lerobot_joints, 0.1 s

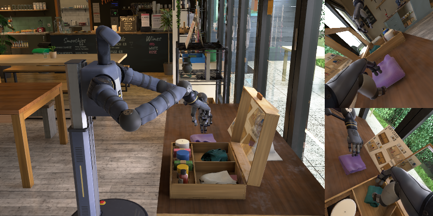R joints 68 56 -57 106 76 -70 10, 560 -223 194, 1 0 -100, 82 57 1, 30, tips 15 24 124, 24 69 125, 6 69 125, -10 40 66, -21 39 60. L joints 64 29 -73 69 117 -53 -67, 597 34 50, 3 -31 -95, -9 94 -32, 39, tips 15 -20 124, 24 -74 126, 6 -74 125, -10 -40 66, -22 -39 59. Torso joints 684. Base. Camera 458 -1743 743, -5 95 -30, 100 5 -2
{"right_j1.pos": 67.7, "right_j2.pos": 56.4, "right_j3.pos": -56.6, "right_j4.pos": 105.9, "right_j5.pos": 75.5, "right_j6.pos": -70.2, "right_j7.pos": 10.1, "right_grip.pos": 31, "right_thumb_x.pos": 14.8, "right_thumb_y.pos": 24.1, "right_thumb_z.pos": 124.0, "right_index_x.pos": 23.6, "right_index_y.pos": 69.4, "right_index_z.pos": 125.3, "right_middle_x.pos": 6.5, "right_middle_y.pos": 68.8, "right_middle_z.pos": 125.0, "right_ring_x.pos": -10.1, "right_ring_y.pos": 40.2, "right_ring_z.pos": 66.0, "right_little_x.pos": -21.1, "right_little_y.pos": 39.1, "right_little_z.pos": 59.6, "left_j1.pos": 63.6, "left_j2.pos": 28.9, "left_j3.pos": -72.7, "left_j4.pos": 68.6, "left_j5.pos": 116.7, "left_j6.pos": -52.8, "left_j7.pos": -66.6, "left_grip.pos": 41, "left_thumb_x.pos": 15.0, "left_thumb_y.pos": -19.7, "left_thumb_z.pos": 124.3, "left_index_x.pos": 23.7, "left_index_y.pos": -73.8, "left_index_z.pos": 125.7, "left_middle_x.pos": 6.3, "left_middle_y.pos": -74.0, "left_middle_z.pos": 125.2, "left_ring_x.pos": -9.7, "left_ring_y.pos": -39.7, "left_ring_z.pos": 65.9, "left_little_x.pos": -21.6, "left_little_y.pos": -39.3, "left_little_z.pos": 59.0, "t1.pos": 683.6, "forward.pos": 0.0, "left.pos": 0.0, "turn_left.pos": 0.0}

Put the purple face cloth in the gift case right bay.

{"right_j1.pos": 67.7, "right_j2.pos": 56.4, "right_j3.pos": -56.6, "right_j4.pos": 105.9, "right_j5.pos": 75.5, "right_j6.pos": -70.2, "right_j7.pos": 10.1, "right_grip.pos": 31, "right_thumb_x.pos": 14.9, "right_thumb_y.pos": 24.1, "right_thumb_z.pos": 124.0, "right_index_x.pos": 23.6, "right_index_y.pos": 69.4, "right_index_z.pos": 125.3, "right_middle_x.pos": 6.3, "right_middle_y.pos": 68.3, "right_middle_z.pos": 125.6, "right_ring_x.pos": -10.2, "right_ring_y.pos": 40.3, "right_ring_z.pos": 66.0, "right_little_x.pos": -20.8, "right_little_y.pos": 39.1, "right_little_z.pos": 59.6, "left_j1.pos": 62.1, "left_j2.pos": 28.2, "left_j3.pos": -72.0, "left_j4.pos": 67.2, "left_j5.pos": 116.9, "left_j6.pos": -52.7, "left_j7.pos": -68.6, "left_grip.pos": 41, "left_thumb_x.pos": 15.1, "left_thumb_y.pos": -20.2, "left_thumb_z.pos": 125.0, "left_index_x.pos": 23.7, "left_index_y.pos": -73.8, "left_index_z.pos": 125.6, "left_middle_x.pos": 6.2, "left_middle_y.pos": -74.5, "left_middle_z.pos": 125.1, "left_ring_x.pos": -9.7, "left_ring_y.pos": -39.7, "left_ring_z.pos": 66.0, "left_little_x.pos": -21.2, "left_little_y.pos": -39.5, "left_little_z.pos": 58.3, "t1.pos": 683.6, "forward.pos": 0.0, "left.pos": 0.0, "turn_left.pos": 0.0}
